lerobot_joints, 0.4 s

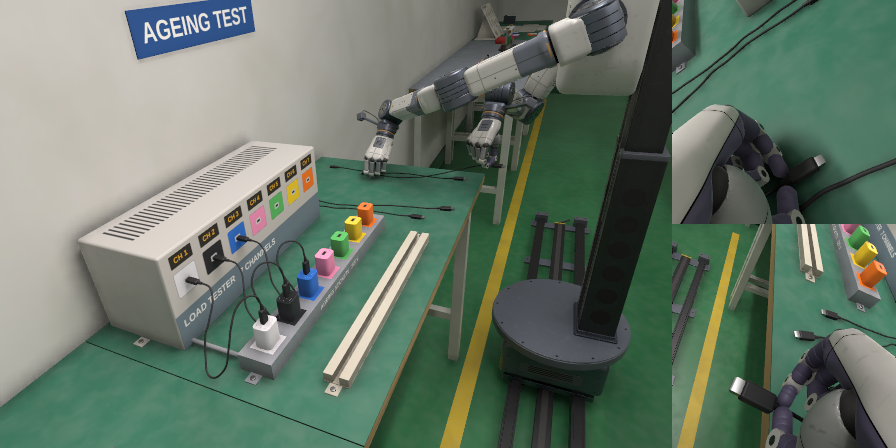R joints 25 4 -70 112 26 -77 13, 278 173 78, -12 5 -99, 35 94 0, 0, tips 17 35 106, 19 49 108, 6 45 62, -10 43 55, -23 42 51. L joints 65 2 -93 39 45 -89 139, 655 145 -5, 13 0 -99, -1 -100 0, 3, tips 18 -32 106, 19 -56 107, 6 -44 74, -10 -40 66, -21 -40 59. Torso joints 757. Base. Camera 142 1469 608, 39 -78 -49, -91 -41 -7
{"right_j1.pos": 24.6, "right_j2.pos": 4.0, "right_j3.pos": -69.9, "right_j4.pos": 112.1, "right_j5.pos": 26.4, "right_j6.pos": -77.1, "right_j7.pos": 13.0, "right_grip.pos": 0, "right_thumb_x.pos": 17.2, "right_thumb_y.pos": 35.4, "right_thumb_z.pos": 106.3, "right_index_x.pos": 19.4, "right_index_y.pos": 49.3, "right_index_z.pos": 107.9, "right_middle_x.pos": 6.2, "right_middle_y.pos": 45.1, "right_middle_z.pos": 62.3, "right_ring_x.pos": -9.9, "right_ring_y.pos": 43.4, "right_ring_z.pos": 54.7, "right_little_x.pos": -22.6, "right_little_y.pos": 41.7, "right_little_z.pos": 50.5, "left_j1.pos": 64.6, "left_j2.pos": 2.1, "left_j3.pos": -93.5, "left_j4.pos": 39.1, "left_j5.pos": 44.7, "left_j6.pos": -89.1, "left_j7.pos": 138.7, "left_grip.pos": 3, "left_thumb_x.pos": 17.6, "left_thumb_y.pos": -32.1, "left_thumb_z.pos": 106.0, "left_index_x.pos": 18.6, "left_index_y.pos": -56.5, "left_index_z.pos": 107.5, "left_middle_x.pos": 6.1, "left_middle_y.pos": -43.8, "left_middle_z.pos": 74.2, "left_ring_x.pos": -9.8, "left_ring_y.pos": -40.4, "left_ring_z.pos": 65.9, "left_little_x.pos": -21.4, "left_little_y.pos": -39.5, "left_little_z.pos": 59.2, "t1.pos": 757.3, "forward.pos": 0.0, "left.pos": 0.0, "turn_left.pos": 0.0}

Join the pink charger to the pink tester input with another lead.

{"right_j1.pos": 24.7, "right_j2.pos": 4.0, "right_j3.pos": -69.9, "right_j4.pos": 112.0, "right_j5.pos": 26.5, "right_j6.pos": -77.1, "right_j7.pos": 12.9, "right_grip.pos": 0, "right_thumb_x.pos": 19.3, "right_thumb_y.pos": 46.7, "right_thumb_z.pos": 100.4, "right_index_x.pos": 22.5, "right_index_y.pos": 38.2, "right_index_z.pos": 99.1, "right_middle_x.pos": 6.2, "right_middle_y.pos": 45.2, "right_middle_z.pos": 62.6, "right_ring_x.pos": -10.3, "right_ring_y.pos": 43.3, "right_ring_z.pos": 55.2, "right_little_x.pos": -22.3, "right_little_y.pos": 41.7, "right_little_z.pos": 50.8, "left_j1.pos": 64.4, "left_j2.pos": 1.7, "left_j3.pos": -93.6, "left_j4.pos": 38.1, "left_j5.pos": 44.7, "left_j6.pos": -88.6, "left_j7.pos": 138.4, "left_grip.pos": 3, "left_thumb_x.pos": 16.9, "left_thumb_y.pos": -30.2, "left_thumb_z.pos": 106.4, "left_index_x.pos": 19.1, "left_index_y.pos": -49.8, "left_index_z.pos": 107.3, "left_middle_x.pos": 5.7, "left_middle_y.pos": -44.1, "left_middle_z.pos": 73.8, "left_ring_x.pos": -9.9, "left_ring_y.pos": -40.3, "left_ring_z.pos": 65.9, "left_little_x.pos": -21.2, "left_little_y.pos": -39.5, "left_little_z.pos": 59.3, "t1.pos": 757.0, "forward.pos": 0.0, "left.pos": 0.1, "turn_left.pos": 0.0}
